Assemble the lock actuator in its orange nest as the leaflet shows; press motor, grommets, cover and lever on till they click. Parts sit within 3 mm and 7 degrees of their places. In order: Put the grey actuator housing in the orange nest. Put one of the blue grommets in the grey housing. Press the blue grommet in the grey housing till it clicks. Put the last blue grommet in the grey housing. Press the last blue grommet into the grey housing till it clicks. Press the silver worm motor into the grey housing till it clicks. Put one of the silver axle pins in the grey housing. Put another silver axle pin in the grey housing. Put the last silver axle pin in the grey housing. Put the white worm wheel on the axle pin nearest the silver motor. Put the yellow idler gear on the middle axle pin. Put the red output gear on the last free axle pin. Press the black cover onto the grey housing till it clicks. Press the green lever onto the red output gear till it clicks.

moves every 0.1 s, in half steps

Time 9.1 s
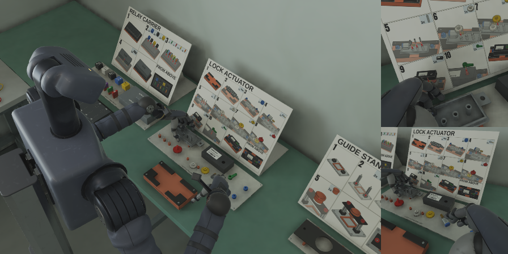C547 R516812464454581536562500578096t515488623i521606624m504606625r487607622l472604602e489794358 L499838553533589468428502431045t515495624i515412626m506456574r490460566l479461560e397802511

Li500504500
L500502500t500496500i500504500
Lt500496500i500504500
Lt500496500i500504500
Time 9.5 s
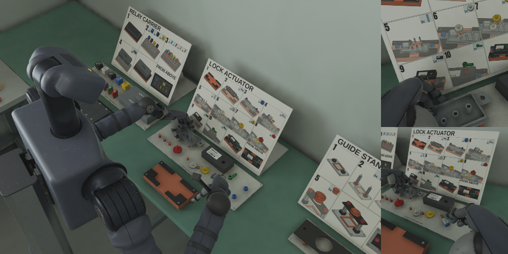C547 R516812464454581536562500578096t515488623i521606624m504606625r487607622l472604602e489794358 L499839553533589468428502431037t515489624i515417626m506456574r490460566l479461560e397802511

Li500505500
Lt500499500i500502500
Lt500494500i501507500m500500498r500500498l500500498
Lt500488499i501511499m500500497r500500497
L500498500t501487499i501512499m500500497l501500497
L500496500t501486498i501513498m500500497r500500497
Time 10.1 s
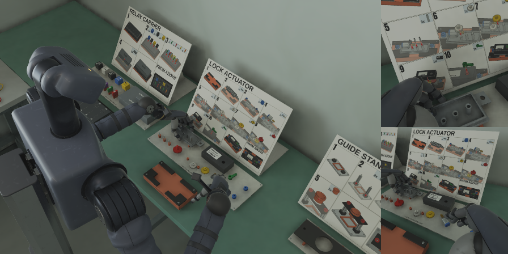C547 R516812464454581536562500578096t515488623i521606624m504606625r487607622l472604602e489794358 L499839553533589468428502431034t515488624i515419626m506456572r490460564l479460557e397802511

L500492500i501514498m500500497r500500497l501500498
L500488500m500500497l500500498
L500482500m500500497r500500497l500500498
L500470500
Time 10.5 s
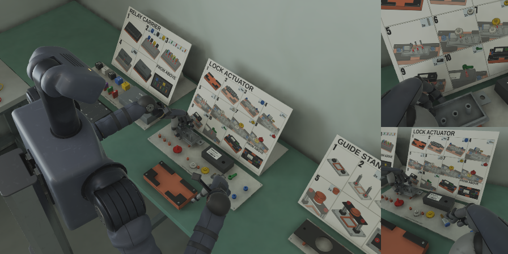C547 R516812464454581536562500578096t515488623i521606624m504606625r487607622l472604602e489794358 L499836553533589468428502431034t515488624i515420625m506456568r490460560l479460555e397802511

L497460494m500500497r500499497l500499498e503500497
L490456466
L484460433m500500497r500499498l500499498
L477474410
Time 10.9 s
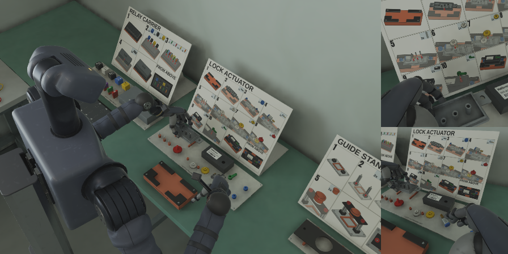C547 R516812465454581536562500578096t515488623i521606624m504606625r487607622l472604602e489793358 L497827546533589468428502431034t515487624i515420625m506456565r490459558l478459553e395803507

L474490402e452506458
L476498400t501486499m500499499r500499499l500499499e449502458
L477500402e452500460
L477500399e454498462
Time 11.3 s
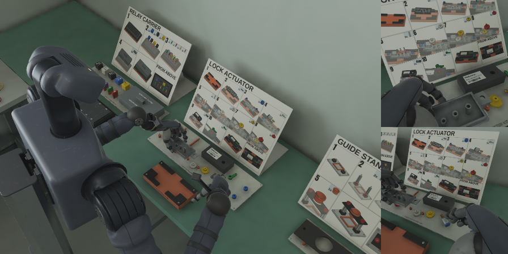C547 R516812464454581536562500578096t515488623i521606624m504606625r487607622l472604602e489793358 L492826527533589469428502431035t515488624i515420625m506456563r490459557l478458551e385804497

L474502399r499498499e452494466
L474500399e455492469
L477502402e458490477
L479510409e465490467
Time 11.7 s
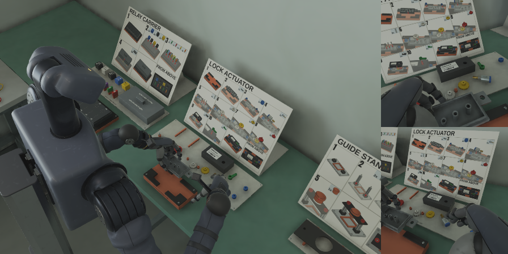C547 R516812464454581536562500578096t515488623i521606624m504606625r487607622l472604602e489793358 L486826502533589469428502431035t515488624i515420625m506455563r489457556l478458551e375802490

L481522424e469490468
L489530454e477492495
L495532482e488496510
L499522499e496498507
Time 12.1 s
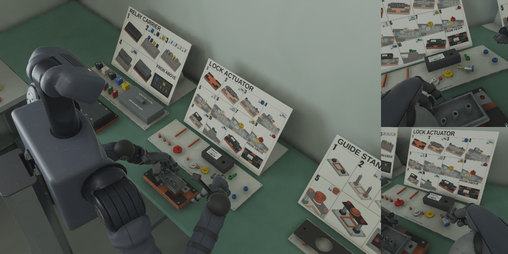C547 R516812464454581536562500578096t515488623i521606624m504606625r487607622l472604602e489793358 L484832491533589469428502431035t515488624i515420625m506455563r489457556l478458551e370801487

Le499500501
hold
hold
hold
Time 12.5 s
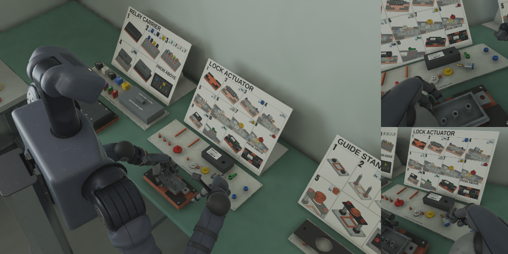C547 R516812464454581536562500578096t515488623i521606624m504606625r487607622l472604602e489793358 L484833491533589468428502431035t515488624i515420625m506455563r489457556l478458551e370801487

L501502499499500501500
L501506499500500503500
L500506497
L499504499
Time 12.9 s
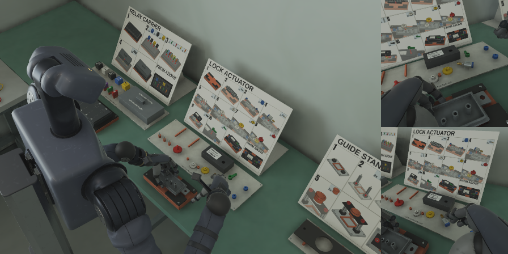C547 R516812464454581536562500578096t515488623i521606624m504606625r487607622l472604602e489793358 L484834491531589468428501431035t515488624i515420625m506455563r489457556l478458551e370801486

L500504500
L500504500
L500504500
hold
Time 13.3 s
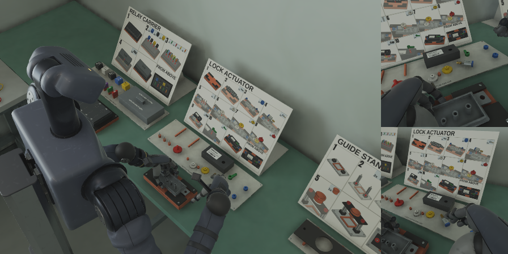C547 R516812464454581536562500578096t515488623i521606624m504606625r487607622l472604602e489793358 L484835491532589468427501431035t515488624i515420625m506455563r489457556l478458551e370801486

L500502500
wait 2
Lt501490499i501510499
Lt500497500i500503500
Lt500501500i500499500
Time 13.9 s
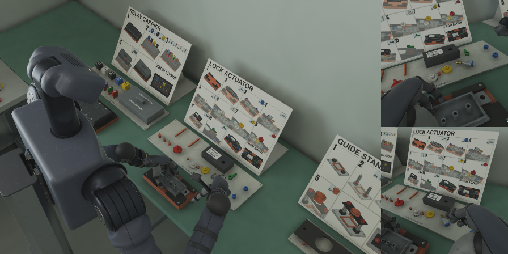C547 R516812464454581536562500578096t515488623i521606624m504606625r487607622l472604602e489793358 L484835491531589468427501431035t516488624i515419625m506455563r489457556l478458551e370801486

Lt500502500i500498500
Lt500503500i500497500
Lt500504500i500496500
Lt499507500i500495500m500501505r500502504l501502503
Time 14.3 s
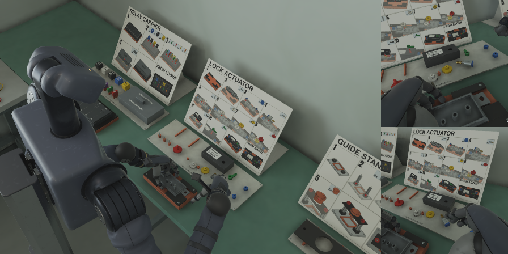C547 R516812464454581536562500578096t515488623i521606624m504606625r487607622l472604602e489793358 L484835491531589468427501431040t516491625i515415625m506455563r489457556l478458551e370801486

Lm500502507r500501503l500501503
Lt499505500m500501507r500502506l501502505
Lm500500506r500501504l500501503
L500498500r500500504
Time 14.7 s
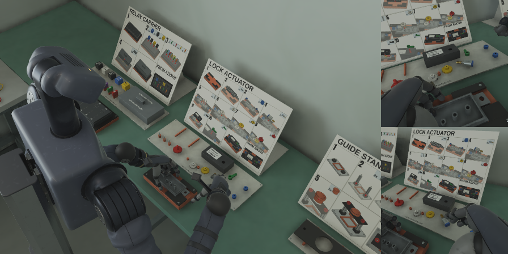C547 R516812464454581536562500578096t515488623i521606624m504606625r487607622l472604602e489793358 L484835491531589468427501431047t515497625i515412625m506457570r490459561l478460555e370801486

L500486500t500499500m500500503r500500502l500500502
L500472500t500497500r500500502
L500466500r500500502l501500502
L500470500
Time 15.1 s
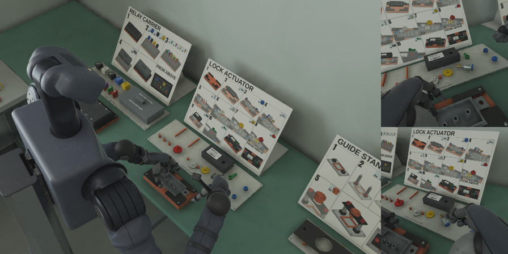C547 R516812464454581536562500578096t515488623i521606624m504606625r487607622l472604602e489793358 L484830491532589468428501431046t515496625i515412625m506457574r490459564l478461558e371801486

L500484500r500501501l501500501
Lr500501501
L500500500
Ll500500501
hold
Ri499500500m500493500r500499500
Ri497500500m500467494r500480501l501492504
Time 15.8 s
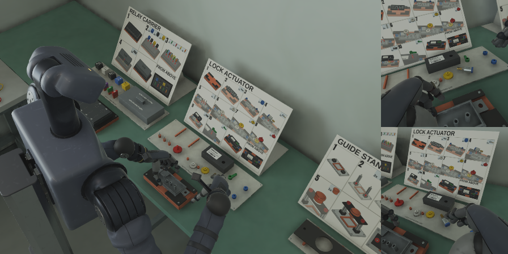C547 R516812464454581536562500578096t515488623i521606624m504606625r487607622l472604602e489793358 L484828491531589468427501431045t515495625i515412625m506457574r490460566l479461560e371801486

Ri495500500m501445473r501448487l503463506
Rm502451457r502438457l507439486
Ri497500500m502474462r502460448l506448460
Rr502488463l504476456
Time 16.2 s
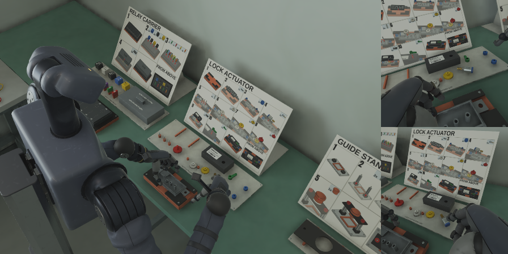C547 R516812464454581536562500578073t515488623i516604624m505547590r489543592l477550599e489793358 L484828491532589468427501431045t515495625i515412625m506457574r490460566l479461560e371801486

Rm500498493r501499488l500497472
Rm500500495r500500498l500500492
Rm500500496r500500497l500500496
R499498501501502501500r500500498
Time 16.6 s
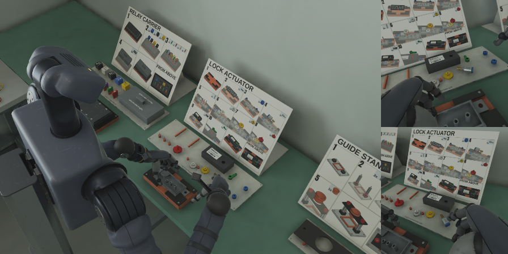C547 R516812464454581536562500578072t515488623i515605624m506544575r490540569l479538561e489793358 L484828491531589468427501431045t515495625i515412625m506457574r490460566l479461560e371801486

R496494507506504505500r500500498
R493488513510506512500e497500500
R491480519513510518500e501498499
R488474524518514525500e500500500
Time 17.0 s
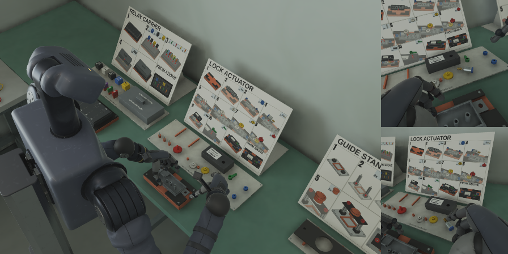C547 R514809467450574544566500575072t515488623i515605624m506543575r490540567l478539560e488794358 L484828491532589468427501431045t515495625i515412625m506457574r490460566l479461560e371801486

R488466530521516533500e496504502
R488458533525520540500e494504503
R490448534530524547500e492504500
R494442533533524556500e490504502
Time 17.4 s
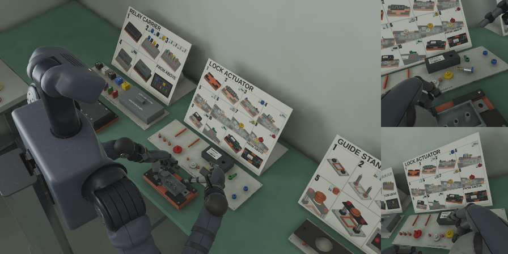C547 R512800474441552561574506567072t515488623i515605624m506543575r490540567l478539560e487794359 L484828491531589468427501431045t515495625i515412625m506457574r490460566l479461560e371801486

R502436530536526564500e490504502
R511432527538528574500e490504502
R520428519541528582500e489504503
R533430512542528589500e489504503
